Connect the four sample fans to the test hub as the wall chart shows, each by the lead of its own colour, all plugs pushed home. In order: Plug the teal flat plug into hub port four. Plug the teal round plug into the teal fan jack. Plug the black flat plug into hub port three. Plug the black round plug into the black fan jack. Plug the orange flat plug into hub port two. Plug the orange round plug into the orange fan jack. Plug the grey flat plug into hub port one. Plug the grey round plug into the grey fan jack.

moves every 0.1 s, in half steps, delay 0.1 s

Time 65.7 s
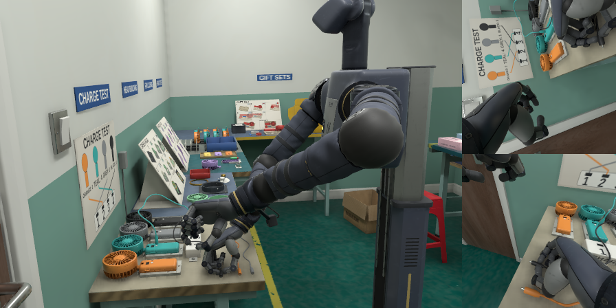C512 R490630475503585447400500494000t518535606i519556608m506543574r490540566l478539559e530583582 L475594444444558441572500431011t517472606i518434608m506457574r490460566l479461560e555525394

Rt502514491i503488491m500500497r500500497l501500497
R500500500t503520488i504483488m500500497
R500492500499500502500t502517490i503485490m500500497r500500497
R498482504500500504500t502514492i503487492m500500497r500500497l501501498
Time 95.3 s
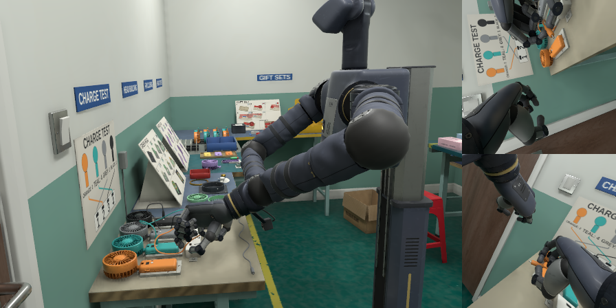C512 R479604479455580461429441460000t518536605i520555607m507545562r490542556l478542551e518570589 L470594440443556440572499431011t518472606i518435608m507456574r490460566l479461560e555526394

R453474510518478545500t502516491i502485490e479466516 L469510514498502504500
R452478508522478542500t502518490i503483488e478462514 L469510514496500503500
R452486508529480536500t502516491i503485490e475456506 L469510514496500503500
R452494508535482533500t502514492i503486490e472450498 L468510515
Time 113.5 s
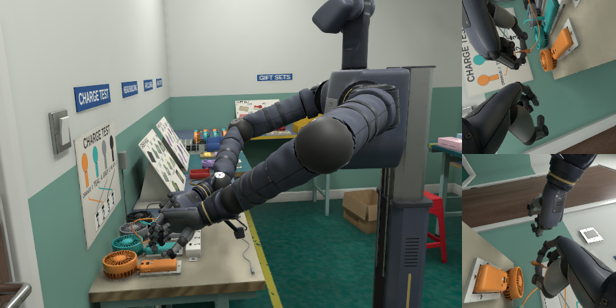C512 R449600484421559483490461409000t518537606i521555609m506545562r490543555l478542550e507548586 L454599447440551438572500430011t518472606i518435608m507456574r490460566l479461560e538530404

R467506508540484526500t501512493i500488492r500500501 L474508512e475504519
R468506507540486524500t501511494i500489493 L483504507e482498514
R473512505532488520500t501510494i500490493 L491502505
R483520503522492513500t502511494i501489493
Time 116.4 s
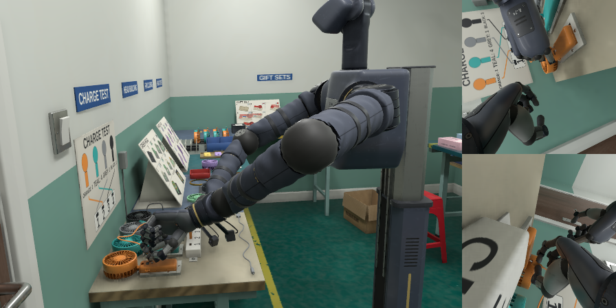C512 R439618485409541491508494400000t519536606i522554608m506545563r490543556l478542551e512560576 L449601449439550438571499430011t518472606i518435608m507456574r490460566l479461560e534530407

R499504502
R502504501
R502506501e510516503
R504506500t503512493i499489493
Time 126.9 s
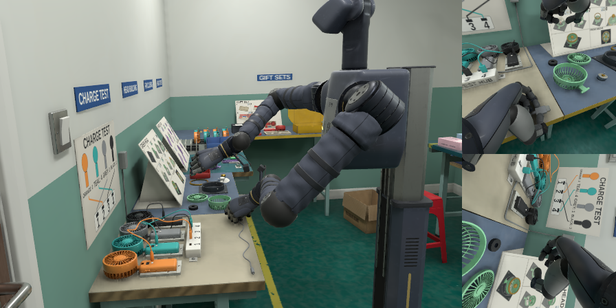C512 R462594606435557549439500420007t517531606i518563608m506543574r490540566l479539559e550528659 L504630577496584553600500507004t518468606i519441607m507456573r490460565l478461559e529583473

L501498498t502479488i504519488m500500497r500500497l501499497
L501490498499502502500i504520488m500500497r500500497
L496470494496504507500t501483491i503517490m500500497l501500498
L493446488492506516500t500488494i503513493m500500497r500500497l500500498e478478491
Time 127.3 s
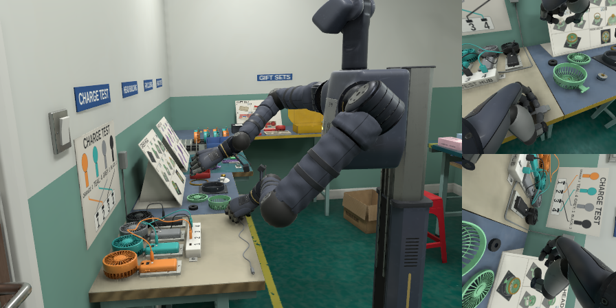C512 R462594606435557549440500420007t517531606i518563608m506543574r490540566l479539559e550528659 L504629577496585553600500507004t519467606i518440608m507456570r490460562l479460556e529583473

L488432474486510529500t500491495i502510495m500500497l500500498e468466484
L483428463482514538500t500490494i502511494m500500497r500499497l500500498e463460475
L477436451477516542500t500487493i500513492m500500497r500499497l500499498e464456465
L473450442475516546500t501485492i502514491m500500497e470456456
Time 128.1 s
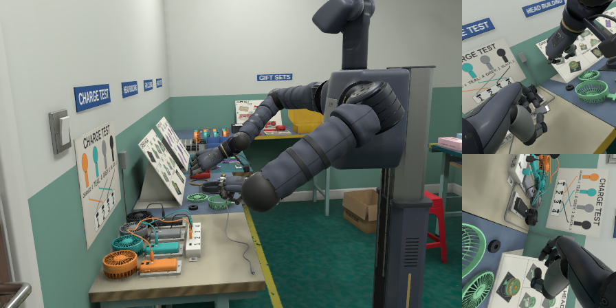C512 R462594603434557548441500419007t517531606i518563608m506543574r490540566l479539559e549529658 L492605556455583532581553477004t518467607i518441608m507455563r490458556l478459551e515563455

R507506436501488503500 L469470436474518543500t501483490i503516489e490450444
R508506433501486503500 L468476438471518537500t501484491e491446445
R507508430503484504500 L467486439464520532500t501486492i502514491e492440447
R507508430503484504500 L468494442459520525500t501491495i501510494e492432454
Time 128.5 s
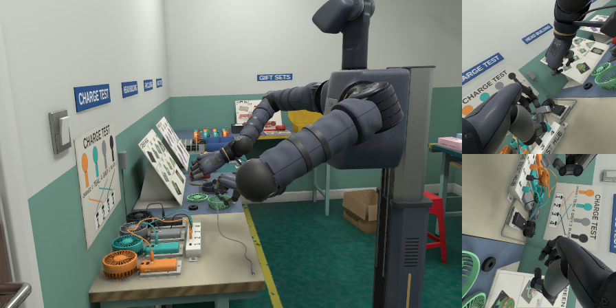C512 R464596589428555542449499414007t517531606i518563608m506543574r490540566l479539559e541531653 L484598542434572523557568453004t518467606i519441608m507455562r490457555l478458551e513551442

R507508430501484503500 L469500445455520518500e493430459
R507508430500484504500 L470502447454520517500e496434467
R507508430500484504500 L470502447452518517500e502442463
R507508430501486503500 L471504446453518515500e513460460
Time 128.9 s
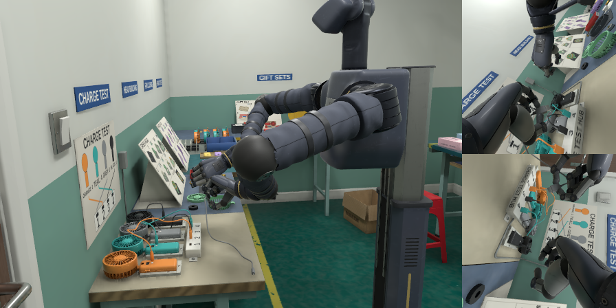C512 R465598573422553533460499408007t517531606i518563608m506543574r490540566l479539559e533535647 L477598529426566511537554424004t518467606i518440608m507455562r490457555l478458551e513537434

R507508430503486504500 L471504446453518515500e520472454
R508508428503484504500 L470504443452520517500e523478458
R507508430501484503500 L471506446453520515500e522478460
R507506436501486503500 L471508450455518514500e519486469
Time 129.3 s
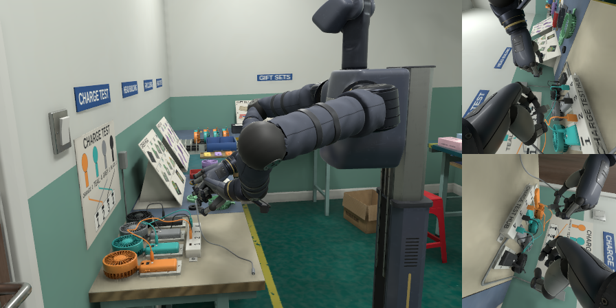C512 R466599557417550525471500404007t517531606i518563608m506543574r490540566l479539559e525538638 L470599516419558499520525405004t519467606i518441608m507455562r490457555l478458551e517532425

R506506447501488503500 L477512460463514513500e517496475
R505504462501490503500 L485520471475510510500e511506487
R503502479 L493526483487506505500e504508497
R502500492 L498522495e501512503
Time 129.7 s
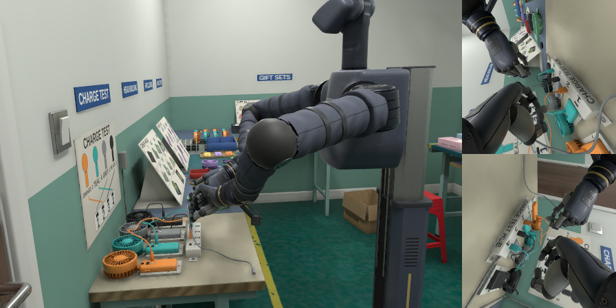C512 R467600547415549519478500402007t517531606i518563608m506543574r490540566l479539559e522540633 L466602509414550494510504401004t519467606i518441608m507455562r490457555l478458551e520532422

L500514500
L499506502500500500500
hold
hold
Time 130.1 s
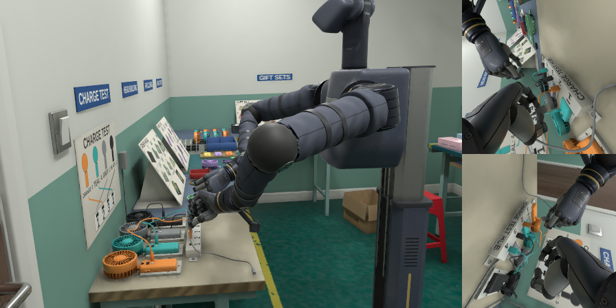C512 R467600546414548518479500402007t517531606i518563608m506543574r490540566l479539559e521540633 L465605508413550494508502400004t519467606i518441608m507455562r490457555l478458551e520534422

hold
R500500500 L502512501489500499500
L502526501479502497500e483496521
L501536503477502498500e486508520
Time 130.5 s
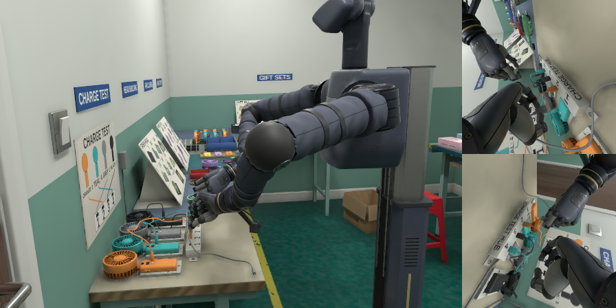C512 R467600546414548518479500402007t517531606i518563608m506543574r490540566l479539559e521540633 L466608508414550490508494400004t519467606i518441608m507455562r490457555l478458551e518533424

L501540503479502498500e489520522
L502534501486500497500e497522512
L503524499e504524502
L503514499
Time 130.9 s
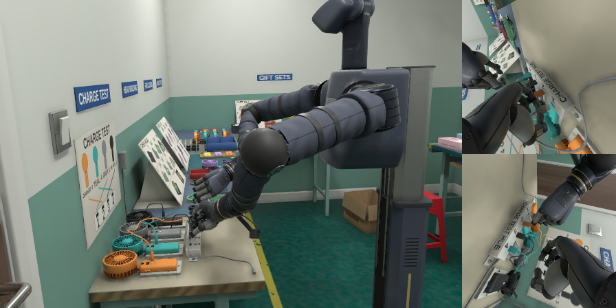C512 R467600546415549518479500402007t517531606i518563608m506543574r490540566l479539559e521540633 L466615508415550485507483402004t519467606i518441608m507455562r490457555l478458551e517538427

L500510500
L499506502503500499500
L501504503506500501500
L499502502511500501500
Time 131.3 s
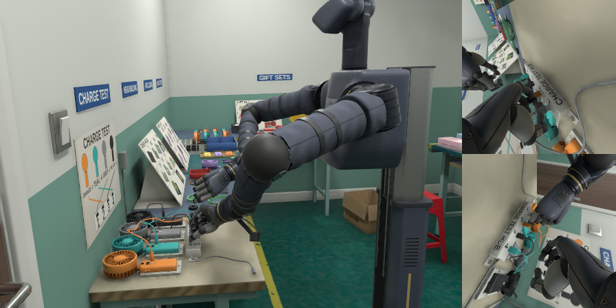C512 R467600546414548518479500402007t517531606i518563608m506543574r490540566l479539559e521540633 L466617508415550486507485401004t519467606i518441608m507455562r490457555l478458551e518540427

L500502500515500501500t500490495i502511494
L501504498517500502500t501488494i503513492
L501504494517500502500t501486493i503515491
L501506494511500501500t502484491i503517489
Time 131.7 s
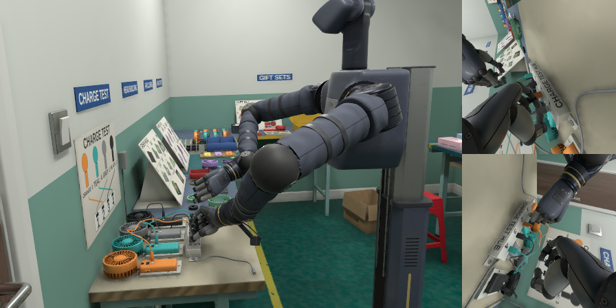C512 R467600546414548518479500402007t517531606i518563608m506543574r490540566l479539559e521540633 L466617508414551492507496400004t518467606i520441608m507455562r490457555l478458551e521544424

Lt502482490i501518488
L499508497t503480488i502520486
L499510497
L500512496
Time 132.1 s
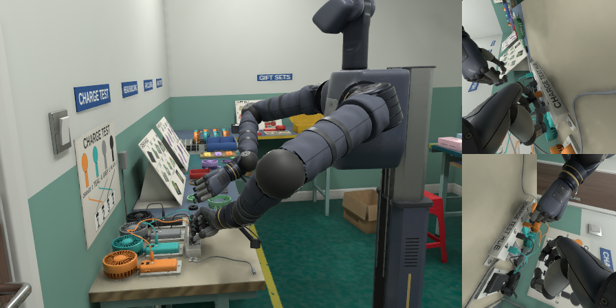C512 R467600546414548518479500402007t517531606i518563608m506543574r490540566l479539559e521540633 L466617508414550493507499400004t517467606i519441608m507455562r490457555l478458551e523547422

L501516494
L501518494
L501522494
L501524494
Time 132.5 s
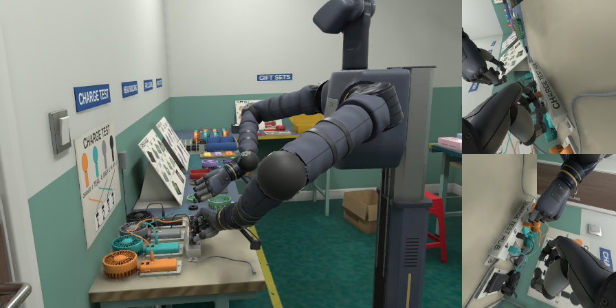C512 R468600546414548518479500402007t517531606i518563608m506543574r490540566l479539559e521541633 L466619508414550494507499400004t517467606i519440608m507455562r490457555l478458551e524548422

L501520494
L503520495
hold
L501514494
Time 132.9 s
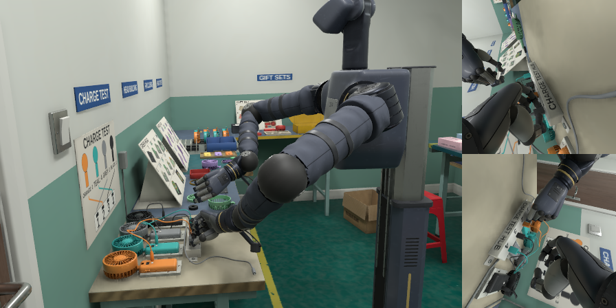C512 R468600546414548518479500402007t517531606i518563608m506543574r490540566l479539559e521541633 L466620508414550494507499400004t516467606i519440608m507455562r490457555l478458551e524549422

hold
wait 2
L502506496t503488494i502512493
L502500496t500499500i500501500
L502498496t500502500i500499500
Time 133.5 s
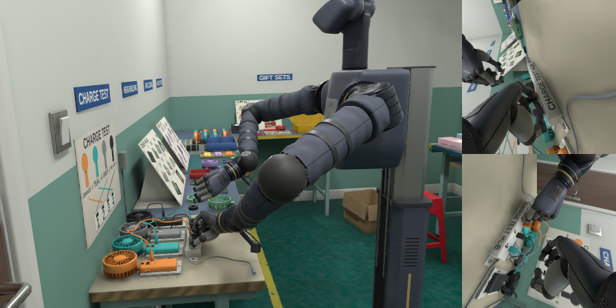C512 R467600546414548518479500402007t517531606i518563608m506543574r490540566l479539559e521541633 L466620508414550493507499400004t517467606i519441608m507455562r490457555l478458551e524549422

L502498496t499504501i499497500
hold
L500498500t500501500
L504494502e497494501
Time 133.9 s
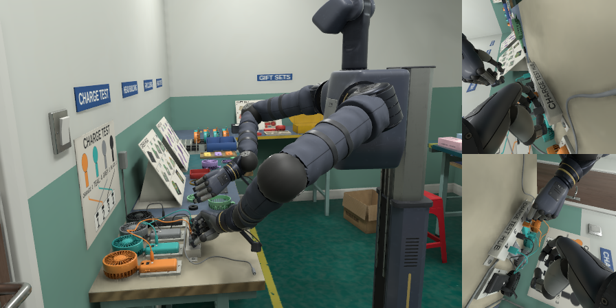C512 R467600546414548518479500402007t517531606i518563608m506543574r490540566l479539559e521540633 L467620507414551493507499400009t516470607i519438609m507455562r490457555l478458551e524548422

L513486502t500499499e496486498
L522474500i500499500m500501503r500501502l500501501
R503500499498500499500 L527460495m500501506r501504504l501503503
R508500493494504495500 L529442485t501500500i500499499r500501505l500501504
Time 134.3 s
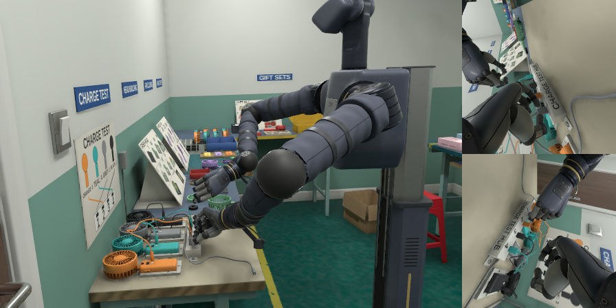C512 R467600546415549518479500402007t517531606i518563608m506543574r490540566l479539559e521540633 L470615507414551493507499400008t517469606i518437609m507456564r490457556l478459551e525544419

R513498482489508490500 L528430476500498500500i499500499m500500506r500501503l501501503
R525496468479514483500 L522432455501490498500m500500506r500500506l501501506e528450456
R535494457472520475500 L515442434501482498500t500504500i499496500e540454450
R540494450468524471500 L508460415501472498500t499507500i499494500m499500503r500501505e549468450
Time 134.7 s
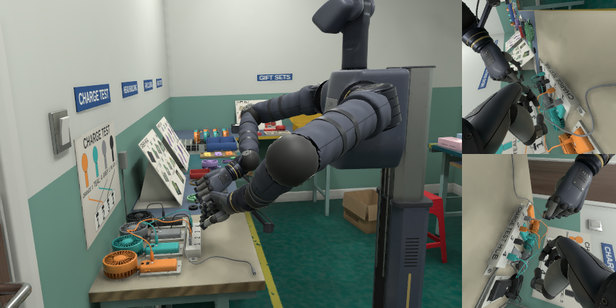C512 R472600541422559518470490405007t517531606i518563608m506543574r490540566l479539559e520544629 L475601499415551489512499401008t517469606i518437608m507456572r490460563l479461557e531534410

R543494450467526468500 L504478402502464496500r500500502e554480453
R543496448465526467500 L498488394502460496500m500500501e552486461
R541496449464526469500 L496490394502460496500t500501500e553486464
R542496451467526468500 L496490394502460496500e554486466
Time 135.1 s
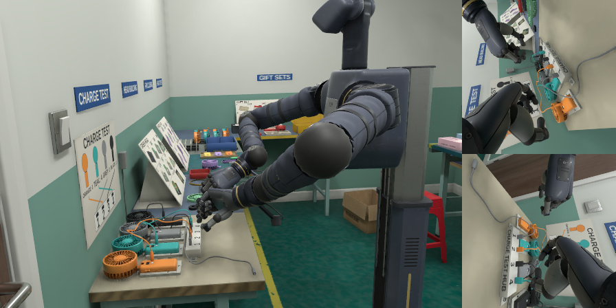C512 R482600529442580513449477417007t517531606i518563608m506543574r490540566l479539559e518551622 L476596476422554468538500408017t517476606i517431608m506456574r490460566l479461559e543530400

R542496451467526468500 L497488396502458496500e549488473
R543496450466528470500 L498490399502460496500e544488479
R542498451464528469500 L497492407502464496500
R542498451464526469500 L498494428501472498500
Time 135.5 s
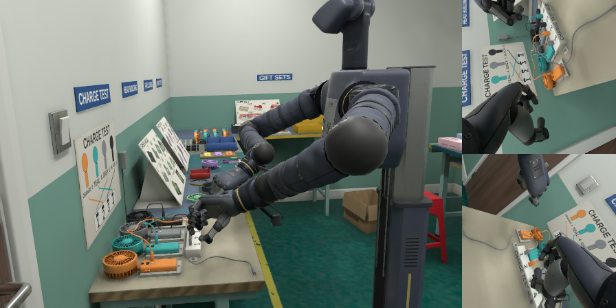C512 R491600519462593502429472435007t517531606i518563608m506543574r490540566l479539559e518558615 L476595456435556449561500421017t517476606i517431608m507456574r490460566l479461559e552528396

R541500453467524468500 L498494454501482498500
R543500454467526468500 L500496478
R541502453464526469500e521546466 L499498493500496500500
R539506452466524470500
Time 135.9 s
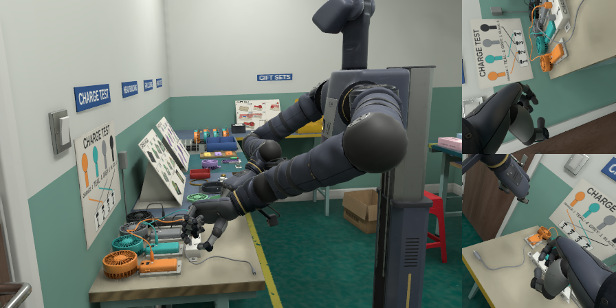C512 R501600508484597482412478458007t517531606i518563608m506543574r490540566l479539559e521569608 L476593444444558441572500431017t517476606i517431608m507456574r490460566l479461559e557527394

R535516455469524472500
R526534455474522476500
R517550457477518480500
R509560458479514483500
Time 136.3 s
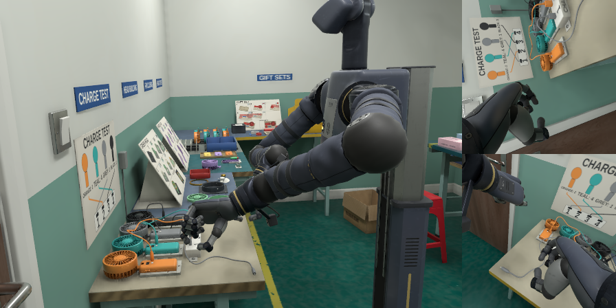C512 R509604497499592460403490479007t517531606i518563608m506543574r490540566l479539559e528580600 L476593444444558441573500431017t517476606i517431608m507456574r490460566l479461559e557527394

R505562462482512487500e533532483
R502550472487508489500
R502532483492504494500
R501516494
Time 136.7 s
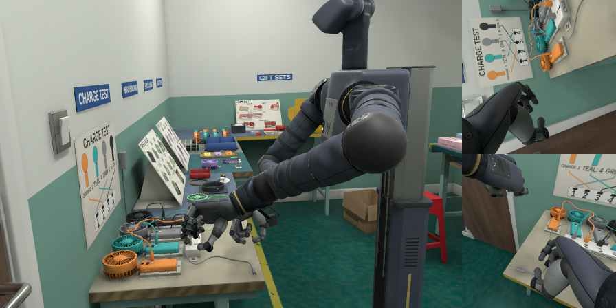C512 R510616488505586449401499488007t517531606i518563608m506543574r490540566l479539559e535587596 L476593444444558441573500431017t517476606i517431608m507456574r490460566l479461559e557527394

R501504498
R500500500500502500500
hold
hold
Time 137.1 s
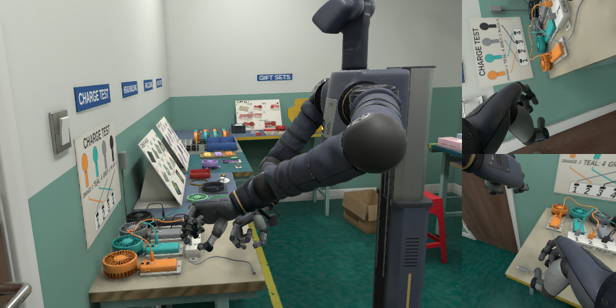C512 R510618487505585447401500490007t517531606i518563608m506543574r490540566l479539559e537588595 L476593444444558441573500431017t517476606i517431608m507456574r490460566l479461559e557527394

R501506494
R503512484
R506522470500498500500
R508532461
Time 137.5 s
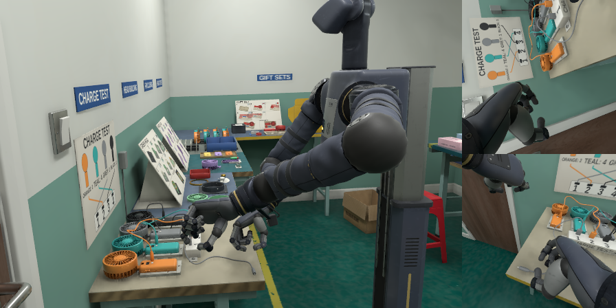C512 R511620484505585447401500490007t517531606i518563608m506543574r490540566l479539559e538589592 L476593444444558441573500431017t517476606i517431608m507456574r490460566l479461559e557527394

R508534466
R506532474e506504474
R503528484
R501522494
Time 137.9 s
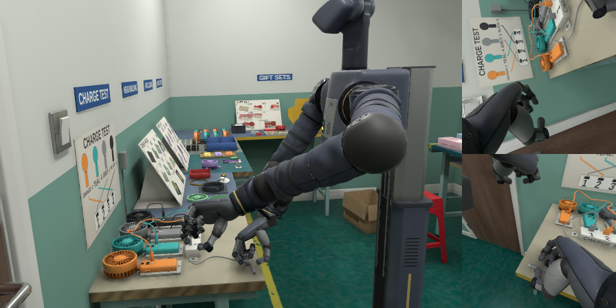C512 R512627477506585447401500489007t517531606i518563608m506543574r490540566l479539559e539591586 L476593444444558441573500431017t517476606i517431608m507456574r490460566l479461559e557527394

R500516500
R500510500
hold
hold
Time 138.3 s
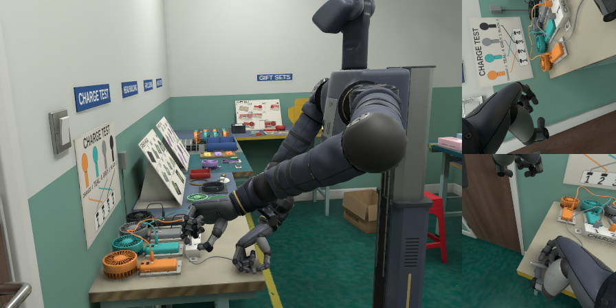C512 R512630477506585447401500489007t517531606i518563608m506543574r490540566l479539559e540591586 L476593444444558441573500431017t517476606i517431608m507456574r490460566l479461559e557527394

Rt500504500i500495500
Rt500505500
Ri500495500
Ri501495500
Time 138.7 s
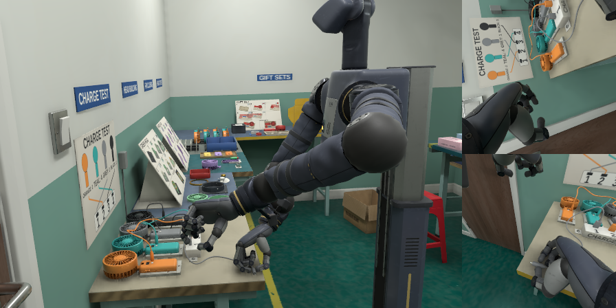C512 R512630477506585447401500489001t517535606i518559608m506543574r490540566l479539559e540591586 L476593444444558441573500431017t517476606i517431608m507456574r490460566l479461559e557527394

Ri501495500
Rt500498500i500499499
Rt501506496i502492495m500500499r500500499l500500499
Rt502515491i503485490m500500497r500500497l500500498
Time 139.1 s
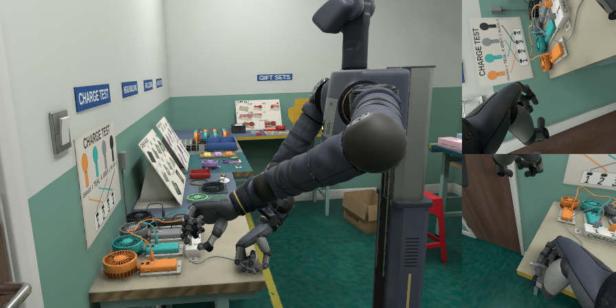C512 R512630477506585447401500489000t517535606i519556607m506543574r490540565l479539559e540591586 L476593444444558441573500431017t517476606i517431608m507456574r490460566l479461559e557527394

Rt503521487i504480487l501500497
R502496501500498500500m500500497r500500497
R499484502501498503500i504481486m500500497r500500497l501501497
R492462507503496512500t502520488i504481487m500500497
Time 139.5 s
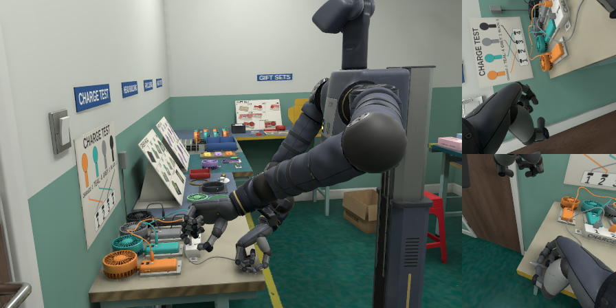C512 R512629477506585448401500488000t518536606i519554608m507543571r490540562l480539556e540591586 L476594444444558441573500431017t517476606i517431608m507456574r490460566l479461559e557527394

R481440515506494523500t502515491i503485490m500500497r500500497l500500498e471480513
R469430527510490534500t501511494i502489493m500500497r500500497l500500498
R457432537513486542500m500500497l500500498
R447444545516484545500t501513492i502487491m500500497r499501497l500501498
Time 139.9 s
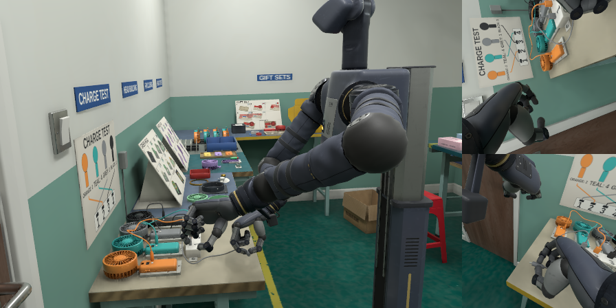C512 R505615483488588454405476480000t518536607i520554609m507543566r491540559l479540553e533585591 L476593444444558441573500431017t517476606i517431608m507456574r490460566l479461559e557527394

R440458551516484545500t502516490i502485489m500500497e462458555 L499500502
R435466555515484547500t502518489i502483487m500501498l500501499e468456560 L495502511498502499500
R434470557515482547500t501513492i502487491m500501498r500501499l500501499e478458563 L489502523497506501500
R434470557515484547500t502513492e485460562 L480504541499510502500
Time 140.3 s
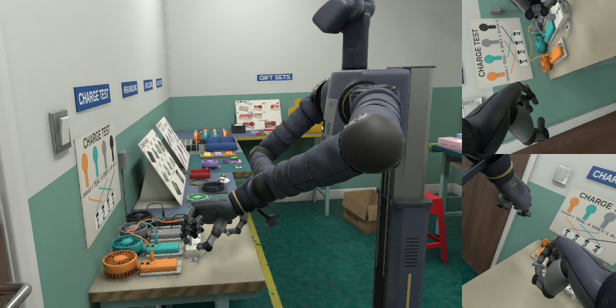C512 R490606495462584461422448464000t518536606i519554609m507544563r490541557l478541552e526576604 L474594446443557441571499430017t517476606i517431608m507456574r490460566l479461559e554528395

R437470556515484547500t502515491i503485490m500501499r500502499l500501499e489460559 L473508556499512502500
R435474555518484545500t502517489i503483488 L467508564498512504500
R435480555525486539500t502519488i504482486 L465508567498514504500e439508535
R434488552531488533500t503521486i505480484 L465508567498514504500e439504537
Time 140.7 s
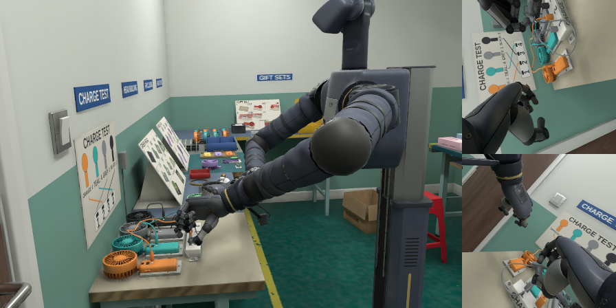C512 R477601506442574466445433449000t518536606i519554609m507545562r490543556l478542551e524569614 L468595458437556446566500424017t517476606i517431608m507456574r490460566l479461559e545529399

R436494549538490527500t502517489i503483487 L465508567498514504500
R436498549544492524500t502513492i503487491m500501499r500501499l500501499 L467510568498514504500
R436502549548494521500t501510494i502490493e471434510 L466508566498514504500
R438502550548494519500e471432506 L465506567498514504500
